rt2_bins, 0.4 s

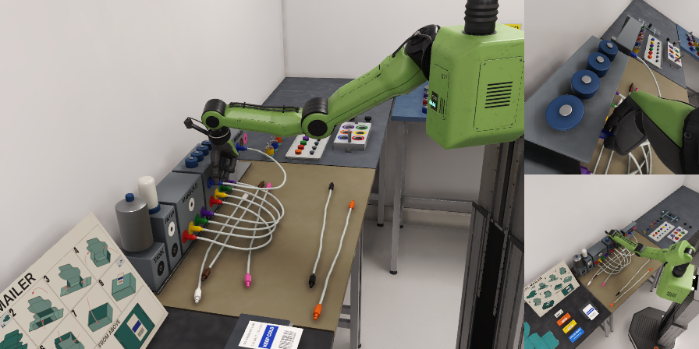R 603 -410 983, 24 30 -92, -51 -78 -38, 8, tips 13 33 124, 23 56 126, 7 56 125, -10 43 56. Base. Camera 690 1109 1720, -13 -89 -43, -98 17 -6

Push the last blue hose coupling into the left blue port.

0 138 127 134 131 120 127 255 132 152 107 124 114 118 127 115 119 128 128 129 128 128 128
